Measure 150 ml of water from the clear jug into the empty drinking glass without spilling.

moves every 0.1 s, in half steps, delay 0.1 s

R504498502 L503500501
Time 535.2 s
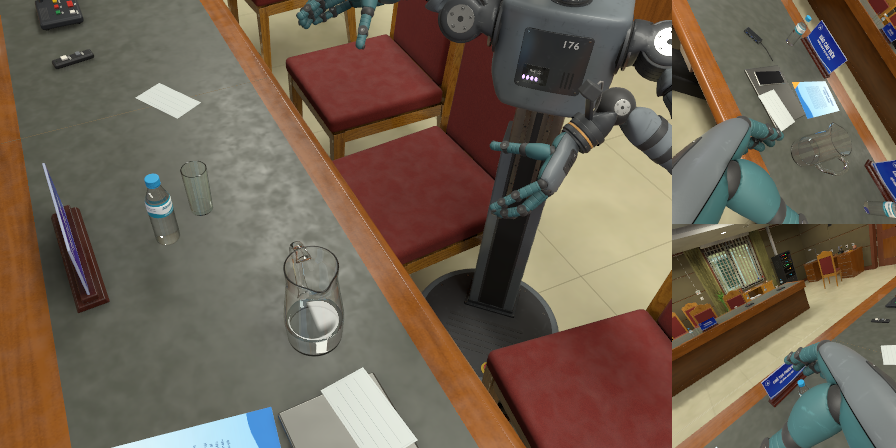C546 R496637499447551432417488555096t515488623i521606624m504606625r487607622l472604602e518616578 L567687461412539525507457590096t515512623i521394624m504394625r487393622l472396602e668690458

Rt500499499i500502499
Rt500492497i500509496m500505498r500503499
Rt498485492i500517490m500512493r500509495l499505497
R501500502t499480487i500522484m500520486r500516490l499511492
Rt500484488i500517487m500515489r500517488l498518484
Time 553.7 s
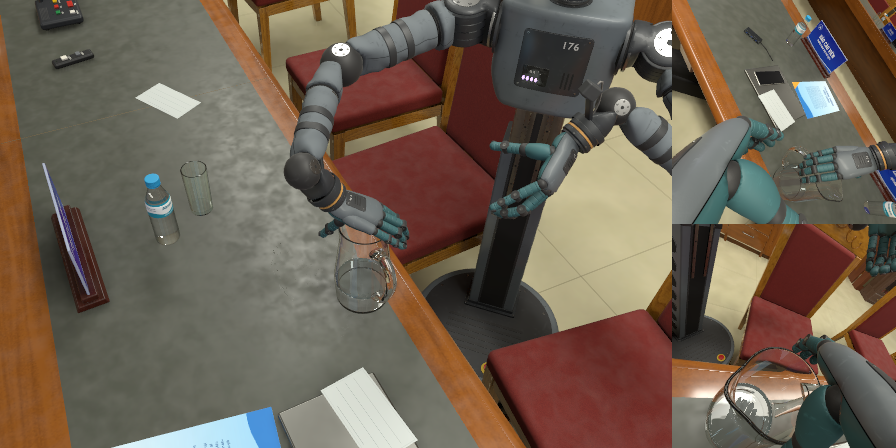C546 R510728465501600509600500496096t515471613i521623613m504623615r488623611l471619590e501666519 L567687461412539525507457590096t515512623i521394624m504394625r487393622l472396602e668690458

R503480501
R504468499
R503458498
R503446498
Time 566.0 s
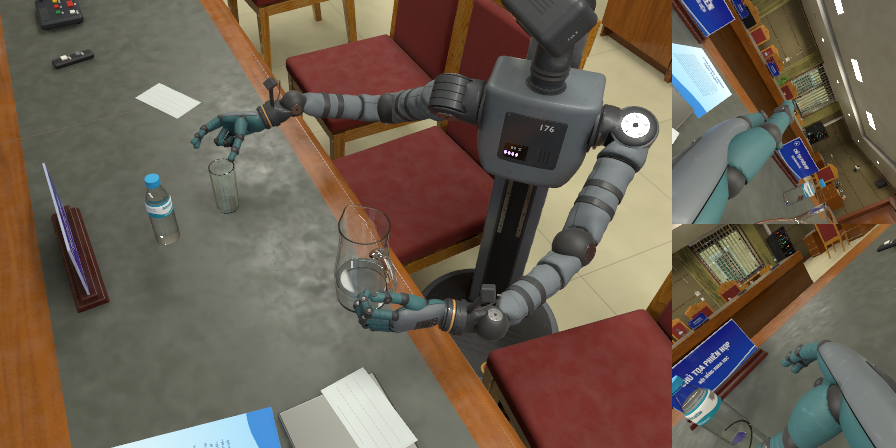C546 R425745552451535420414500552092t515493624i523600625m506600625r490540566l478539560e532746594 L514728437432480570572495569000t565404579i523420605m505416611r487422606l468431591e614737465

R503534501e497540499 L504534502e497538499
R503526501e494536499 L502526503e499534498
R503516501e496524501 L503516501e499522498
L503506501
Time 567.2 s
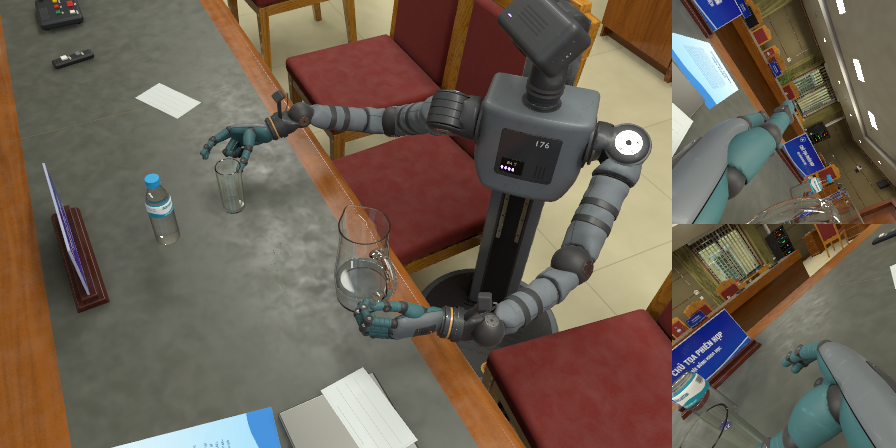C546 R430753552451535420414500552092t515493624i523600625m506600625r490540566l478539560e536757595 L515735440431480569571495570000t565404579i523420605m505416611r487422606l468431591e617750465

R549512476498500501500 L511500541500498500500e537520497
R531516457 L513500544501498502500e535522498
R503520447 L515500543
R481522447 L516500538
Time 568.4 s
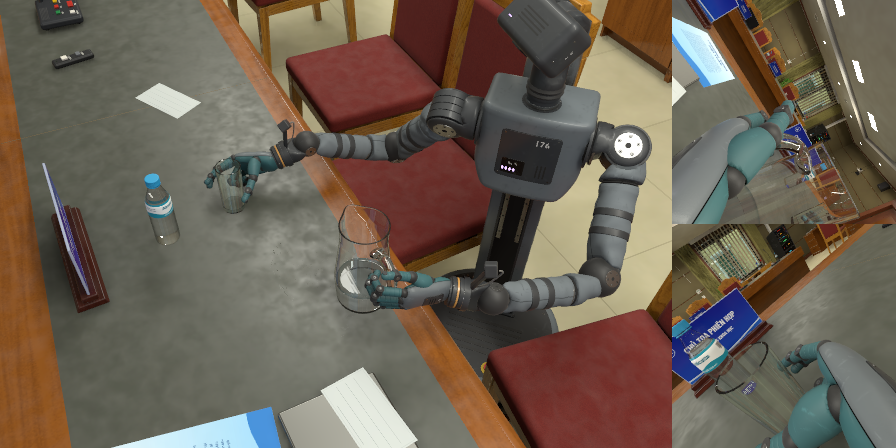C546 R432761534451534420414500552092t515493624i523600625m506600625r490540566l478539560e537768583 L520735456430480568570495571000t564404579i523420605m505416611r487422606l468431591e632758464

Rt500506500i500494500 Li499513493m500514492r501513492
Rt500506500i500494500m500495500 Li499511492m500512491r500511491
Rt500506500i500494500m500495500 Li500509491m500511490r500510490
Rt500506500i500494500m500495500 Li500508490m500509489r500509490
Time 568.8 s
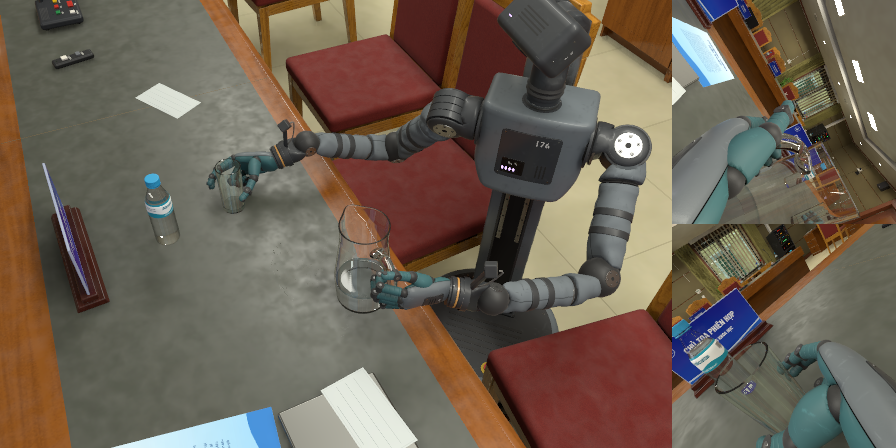C546 R432761535451534420414500552076t515501624i523591625m506594625r490540566l478539560e537768583 L520735456430480568570495571000t565404579i522436595m505434600r488439595l468431591e632758464

Rt500506500i500494500m500495500 Li500507490m501508489r500507489
R503498501t500506500i500494500m500495500 Li500506490m501507489r500498503
Rt500501500i500494500m500495500 L504498502i500499501m500507488
Rt500499500i500495500m500495500 Lm500507488
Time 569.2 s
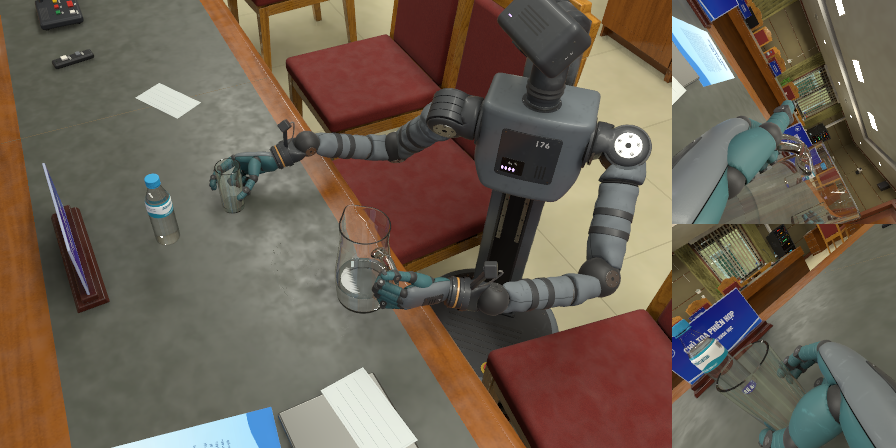C546 R432761534451534420414500552063t515508624i523584625m506587625r490540566l478539560e537768583 L520736456430480568570495571000t565404579i522445583m505444586r488444588l468431591e632758464

Ri500495500m500495500 Li500500499m500500499r500501499l501505496
Ri500495500m500495500 Lt498499500i500501498m500500499
Ri501495500m500495500 Lt496498500m500500499l501505497
Ri501495500m500495500 Lt494497499i500501498m500500499r500502498l500503498
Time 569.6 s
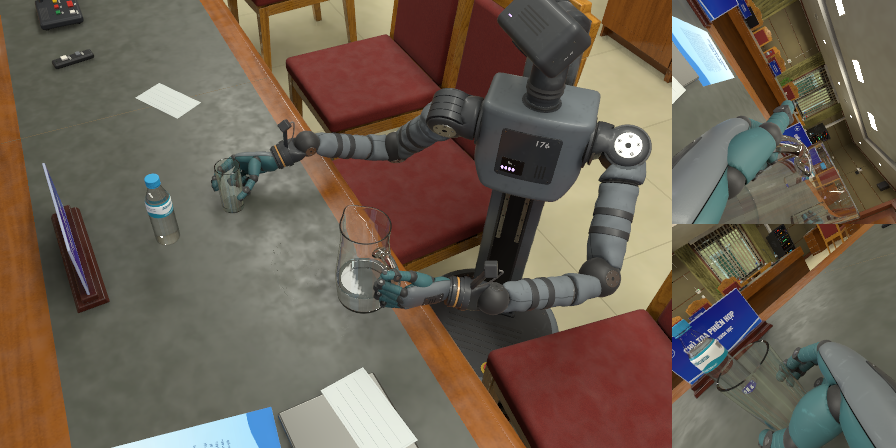C546 R432761535451534420414500552058t515506624i523577625m506581625r490540566l478539560e537768583 L520735456430480568570495571000t564404579i522444585m505447580r488443590l469436587e632758464

Ri500496500m501495500 Lm500500498r500502498l500503498
Ri500495500m501495500 Lt496498499m500500498
Ri500496500m500495500 Lt496499499m500500499r500502498l500503498
Ri500496500m500495500 Li500501498m500500499r500502497
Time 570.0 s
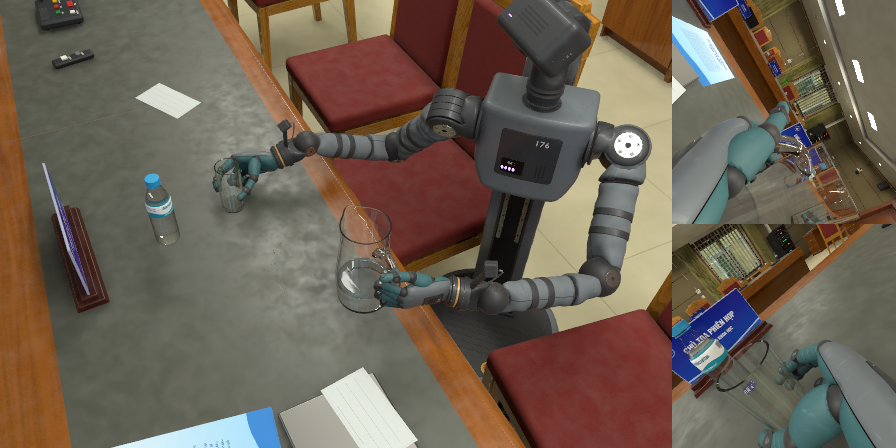C546 R432761535451534420414500552052t515506624i524572625m507575625r490540566l478539560e537768583 L520735456430480568570495571000t558401578i522444584m505447577r488445588l469439585e632758464

Ri500501500m500495500 Lm500500498l501503498
Rm500495500 Lt499499500i500502497r500502497l501503498
Rt500503500i500499500m499500500 Lm500501498r500502497l501503498
Rt501518499i499491499m500494498r500500498l501501498 Li500502497m500501498r500502497l500503497
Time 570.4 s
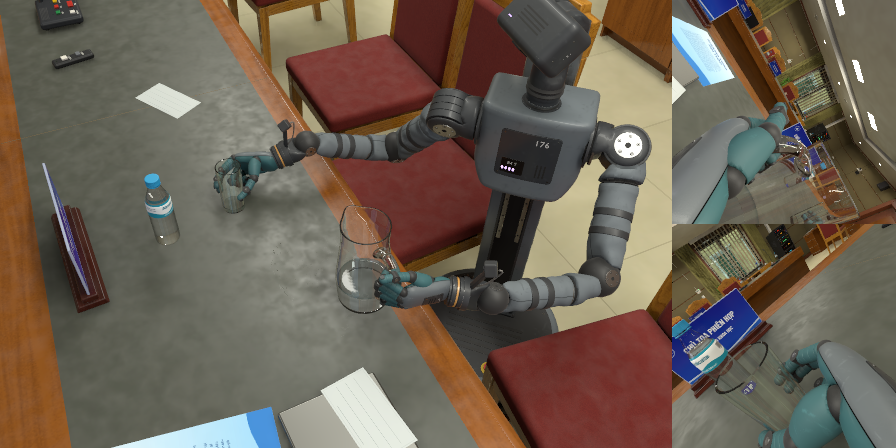C546 R432761535451534420414500552051t515505624i524572625m506570625r490540566l478539560e537768583 L520735456430480568570495571000t555400578i522446582m505447575r488448584l470443583e632758464

Rt502534495i498484496m499488495r500500497 Lt499500500i500501497r500502497
Rt503542491i498481494m499481492l501501497 Li500502497m500500497r500501497
Rt503539491i498481494r500500497 Li500501497m500500497r500501497l500501499
Rt503540490i497477493m500477491r500500497l501500498 Li500501497m500500497r500501497l500501499
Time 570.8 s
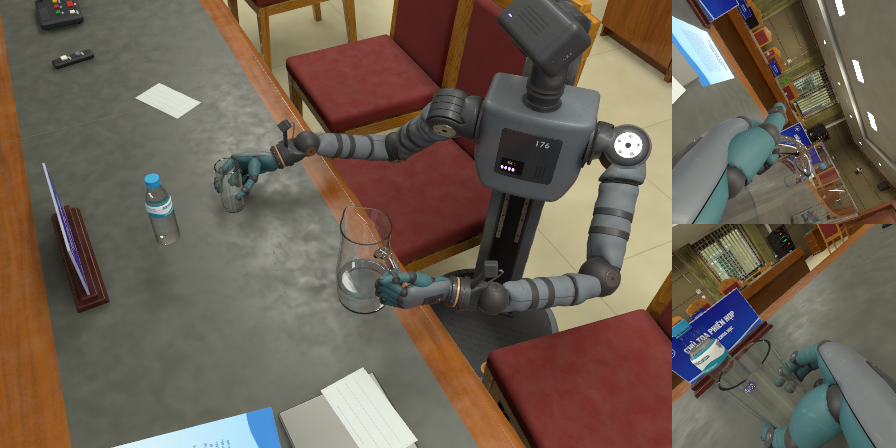C546 R432761534451534420414500552043t515512624i524569625m506571625r490540564l479540557e537768583 L520735456430480568570495571000t554400578i522448580m505448573r488450580l470445580e632758464

Rm500477491r500500497l500500498 Li500501497m500500497r500501497
Rr500500497l500500498 Li500501497m500500497r500501497l500501499
Li500501497m500500497r500501497l500501499
Rt504539490i497477492r500501497l500501498 Li500501497m500500497r500501497
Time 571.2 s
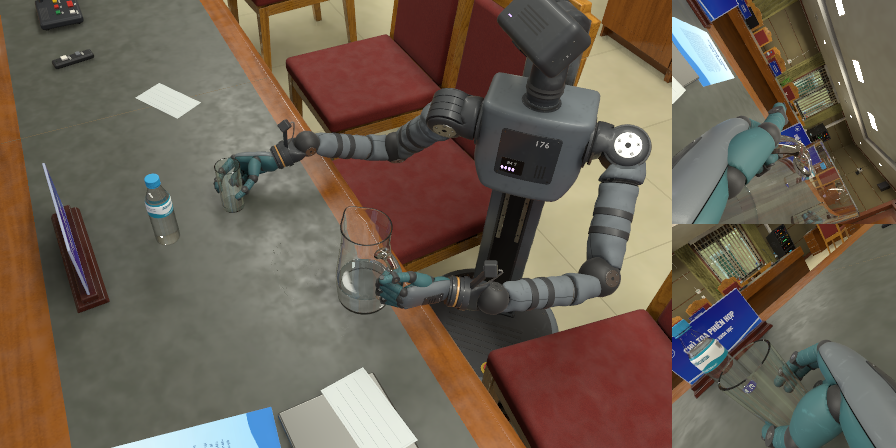C546 R432761535451534420415500552043t514512624i524569626m507570626r490540560l479540555e537768583 L520736456430480568570495571000t554400578i522449578m505449571r488451577l470446579e632758464

Li500501497m500500497r500501497l500501499
Li500501497m500500497r500501497
Rm498477490r500501498l500501498 Li500501497m500500497r500501497l500501499
R502498499 Li500501497m500500497l500501499
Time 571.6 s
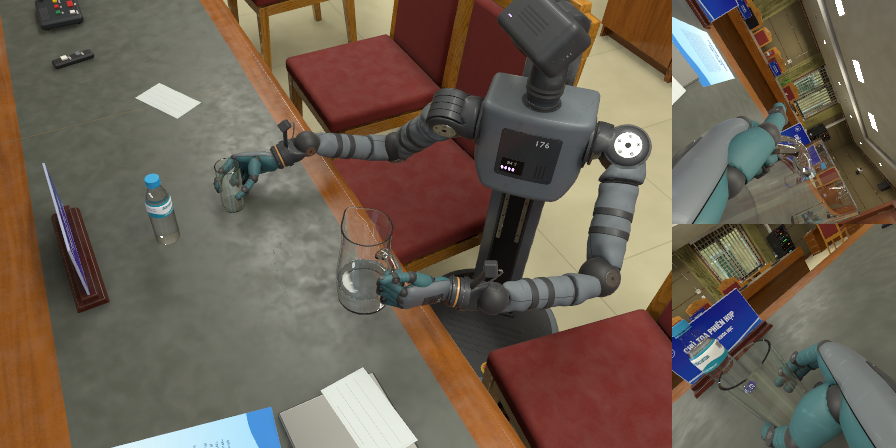C546 R432761535451534420414500552042t515512624i524569626m507571626r490541558l478541553e537768583 L520736456430480568570495571000t554400578i522450576m505451569r488452573l470447578e632758464

Li500501497m500500497r500501497
Rr500501499 Li500501497m500500497l500501499
Li500501497m500500497r500500497
Li500501497m500500497l500501499
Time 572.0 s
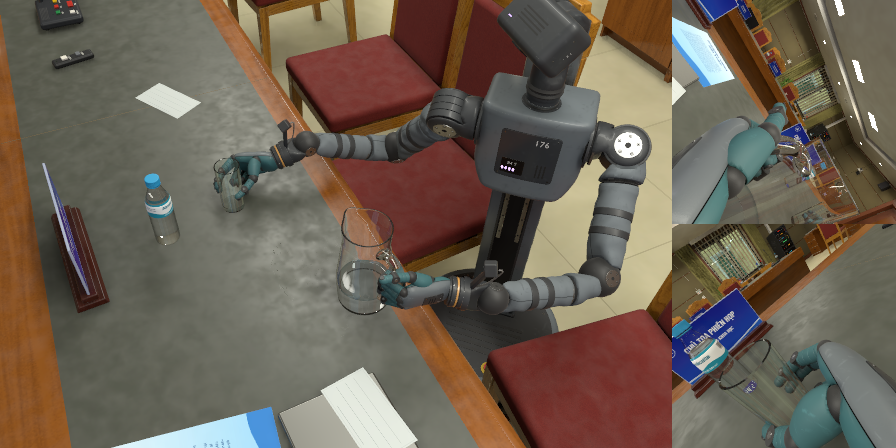C546 R432761534451534420414499552042t515513624i523569626m505571626r490542556l478542551e537768582 L520736456430480568570495571000t554400578i522452575m505452567r488452570l470448577e632758464

Li500501497m500500497r500500497
Li500501497m500500497l501501499
L504498502i500501497r500500498e491508511
Li500501497m500500497r500500498l500501499e485516520
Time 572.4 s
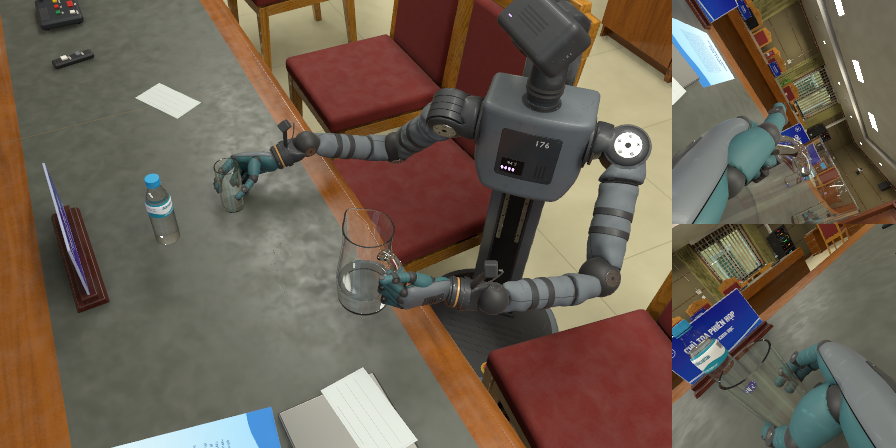C546 R432761534451534420414499552042t514513624i523569626m505571626r490542556l478542551e537768582 L520736456430480568570495571000t554400578i522453572m505453565r488452567l471449576e632758464

Li500500497r500500498l500501499e483518521
R503496501 L503496501i501500497m500500497r500500498e485514517
R503484501 L501488504i501500497r500500498l500501499e491502504
R505470497 L500474510m500499497r500500498l500501499e496490491
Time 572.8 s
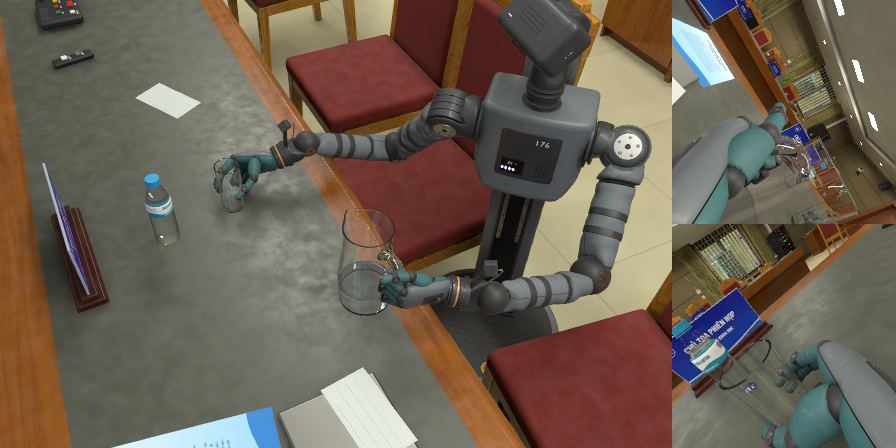C546 R432761534451534420415500552042t515513624i523569626m505570626r490542556l478542551e537768582 L520735456430480568570495571000t554400578i522454570m505454563r488453566l471449575e630761468

R510454486 L497454514i500500497m500499497r500500498
R519452470e484498487 L497434517i500500497r500500498l500501499
R532470444e490512471 L500416510499498498500m500499497r500500498
R544490422e499526452 L503414498498494497500r500500498l500501499
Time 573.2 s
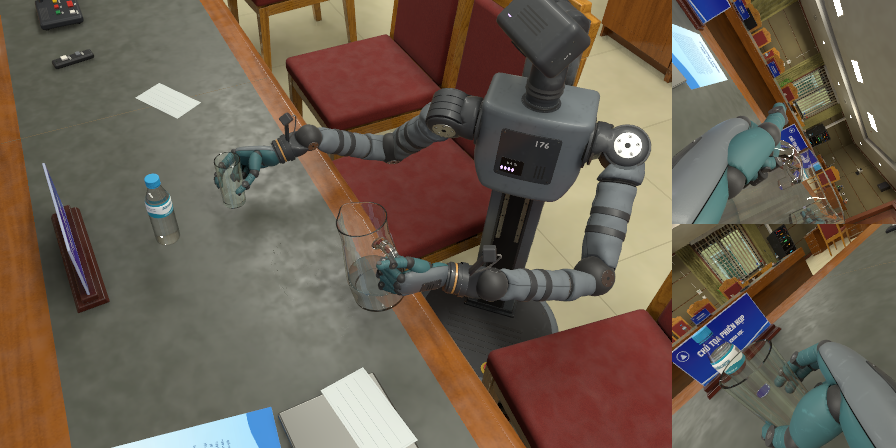C546 R435753529451534420415499552042t515513624i523569626m505570626r490542556l478542551e534768581 L518726459429481568570495571000t554400578i522456570m505455561r488453563l470450574e630758464

R548498414e502530443 L510436483494486495500i500499496m500499497r500500498l500501499
R545498414e501526441 L515470473487480492500i500499496m500499497r500500498
R545498414499500498500e502522438 L519478468484480491500r500500498l500501499
R548498414e502520436 L519478470486480490500m500499497r500500498
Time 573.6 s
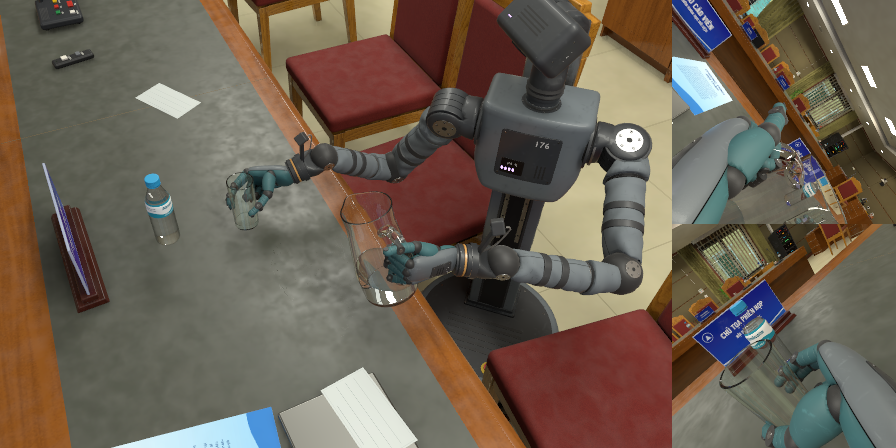C546 R445752509451534420415500552042t515513624i523569626m505570626r490542556l478542551e535774570 L520717454421491561561499579000t554400578i522457568m505456560r488453561l470450574e635742453

R548498414e506518433 L516480470489478491500i501499496m500499497r500500498l500501499
R546498415e507514432 L516484470488478489500i501499496l500501499
R550498417e513512433 L517482472486478490500m500499497r500500498
R558498422e519512436 L516482470484478491500i500499496l500501499
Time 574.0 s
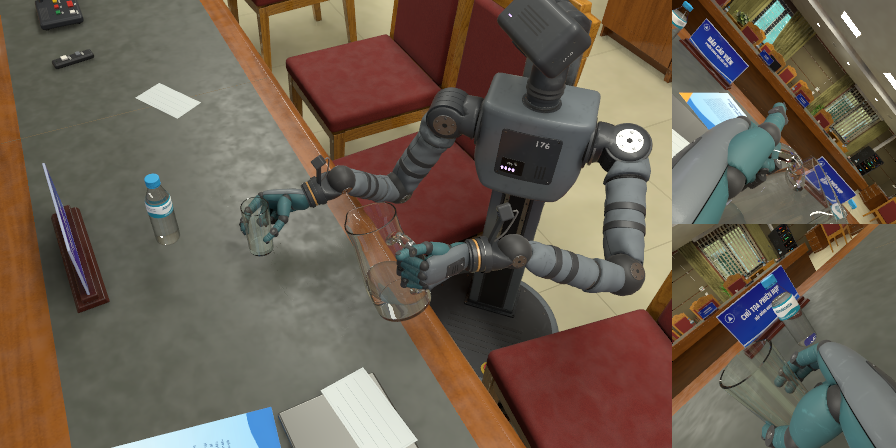C546 R455753490451534420415500552042t515513624i523569626m505570626r490542556l478542551e536778555 L522714446412504547548504588000t554400578i522458567m505456558r488453560l471451573e636743454

R568496430e527510440 L515482473483478490500m500499497r500499498l500501499
R573496436500500500500e528508452 L515482473485478488500i500499496m500499497r500499498l500501499
R578498440e510500472 L517484472485478488500l500501499
R579498442e497496481 L515484473485478488500i501499496l500501499
